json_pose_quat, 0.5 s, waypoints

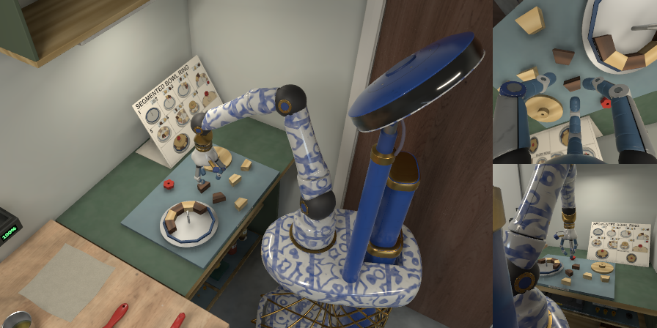R 454 -170 129, 1 -1 -100, 99 11 1, 42, tips 0 -41 147, 19 11 147, -20 12 146. Base. Camera 161 1000 1380, 9 -70 -70, -99 -12 -1
{"arm": {"position": [0.454, -0.170, 0.129], "rotation": [0.006, 0.666, 0.746, -0.001], "gripper": 0.042, "thumb": [0.000, -0.041, 0.147], "index": [0.019, 0.011, 0.147], "middle": [-0.020, 0.012, 0.146]}, "base": [0.000, 0.000, 0.000]}

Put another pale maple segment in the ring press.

{"arm": {"position": [0.370, -0.300, 0.106], "rotation": [0.002, 0.769, 0.640, -0.002], "thumb": [0.000, -0.041, 0.146], "index": [0.020, 0.011, 0.147]}}
